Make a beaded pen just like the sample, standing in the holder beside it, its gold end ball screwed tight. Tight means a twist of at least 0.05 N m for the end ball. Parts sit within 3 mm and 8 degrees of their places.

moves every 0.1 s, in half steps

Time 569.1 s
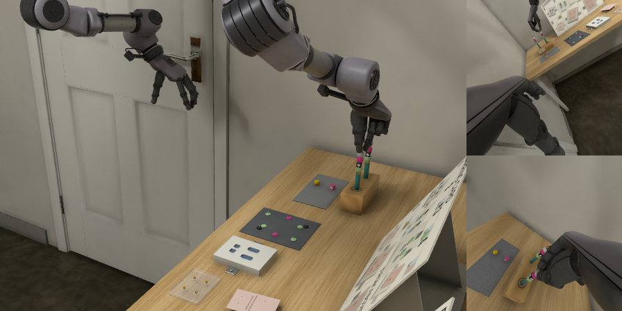C526 R577638549499600500558501581001t514538625i521556625m505554626r488542558l472539553e512552480 L457645640500600500406500534096t515512623i526395624m505394625r484394622l460398603e388569593

R500502503502564499500
R500502503500586500500
R501502502499608498500
R501502502499618498500
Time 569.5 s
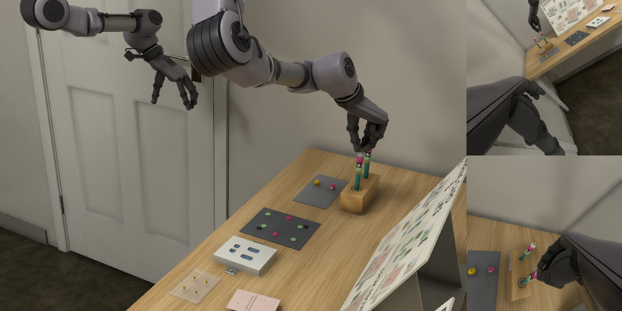C526 R577638549499600500591501541001t514538625i521556625m505554625r488542558l472539553e497564489 L457645640500600500406500534096t515512623i526395624m505394625r484394622l460398603e388569593

R501502502499620498500
R503502500499620498500
R501502502499622498500
R501502502497622500500
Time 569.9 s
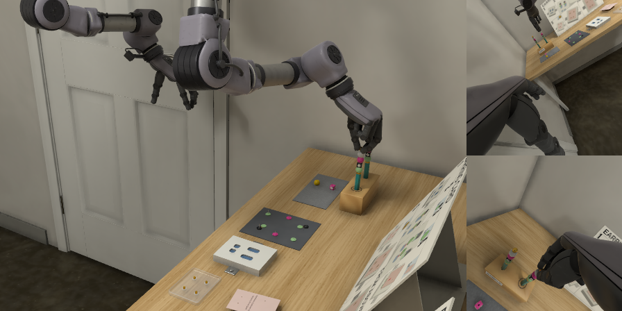C526 R578638549500600501587501450001t514538625i521556625m505554625r488542558l472539553e488580512 L457645640500600500406500534096t515512623i526395624m505394625r484394622l460398603e388569593

R503502500496620501500
R503502500497620502500
R500500500498600501500t501506498i500498499m500498499
R498500501497518500500t500502500i500499500m500499500
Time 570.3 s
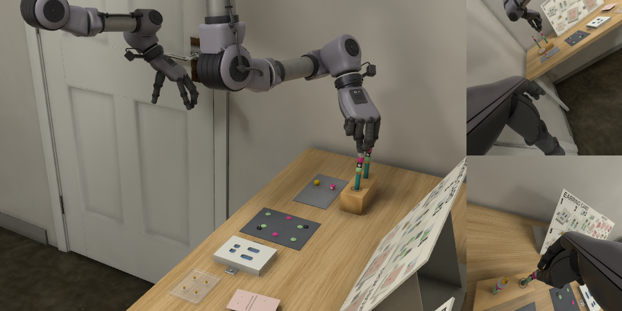C526 R578638549500600501532501405002t514538625i521556625m505555626r488542558l472539553e498586531 L457645640500600500406500534096t515512623i526395624m505394625r484394622l460398603e388569593

R497502500497434500500t500499500i500501500m500501500
R495502496498388501500
R496500498498380501500t500499500i500501500m500501500
R498500501500378500500t500499500i500501500m500502500
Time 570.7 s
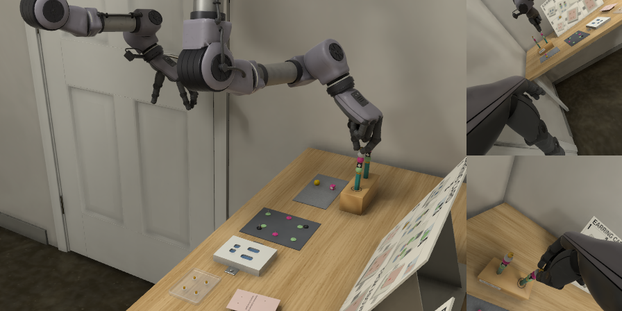C526 R578638549499600499588500452005t515536625i521558626m505555625r488542558l472539553e489583519 L457645640500600499406500534096t515512623i526395624m505394625r484394622l460398603e388569593

R498500501502380499500t500497500i500503500m500504500
R499498498502380499500t500493499i501506500m500507500r500499503l500499502
R497498500502380499500t500495499m500505500r500499505l500499504
R497498500503378500500t500498500i500502500r500498506l500499505
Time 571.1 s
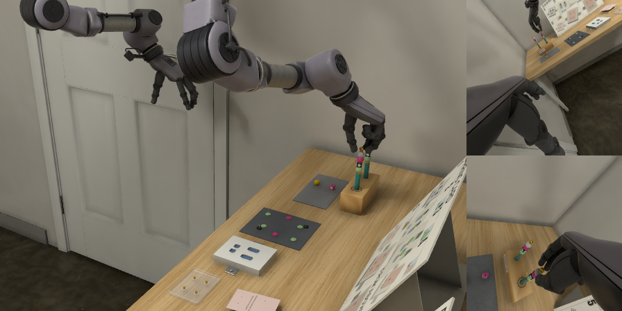C526 R577638549500600499595501532016t515531624i522564626m505562625r488541561l473538555e492569495 L457645640500600499406500534096t515512623i526395624m505394625r484394622l460398603e388569593

R500498500503384500500i500499500r500499505l500499504
R502496499503404500500l500499503
R502498499503428500500r500500502
R500498500501438502500l500500501
